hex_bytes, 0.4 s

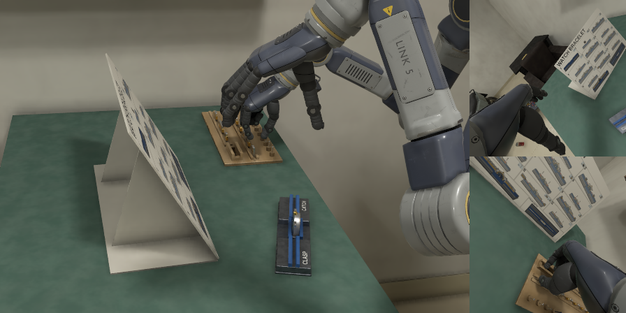R 72 596 1343, -3 98 17, -98 1 -19, 7, tips 15 31 124, 15 62 126, 6 43 75, -10 40 66, -21 39 59. L 65 334 811, 0 100 0, 99 0 -16, 96, tips 15 12 123, 21 -106 124, 4 -106 125, -13 -107 122, -28 -104 102. Base. Camera 676, 1 44 90, 100 -3 0

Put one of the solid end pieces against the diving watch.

69E8039037ED80A7A8EE98008008008008008008008008008008008008008008008067FF7FF800800800000800800800800800800800800800800800800800800800800800800
